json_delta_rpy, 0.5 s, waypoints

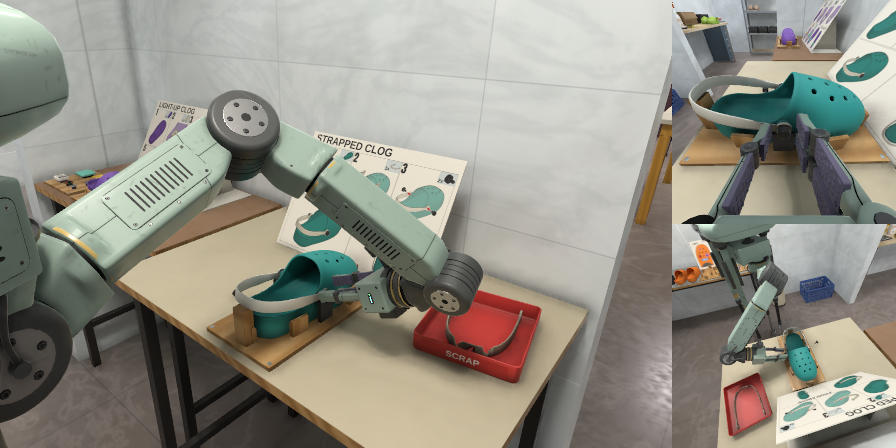R 677 -205 79, 38 82 -43, 91 -41 0, 31. Base. Camera -21 -414 527, 88 26 -40, 29 -96 1

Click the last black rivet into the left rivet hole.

{"arm": {"position": {"x": -3.6, "y": 8.9, "z": 60.2}, "rotation": {"roll": -8.4, "pitch": 19.7, "yaw": -20.0}}}
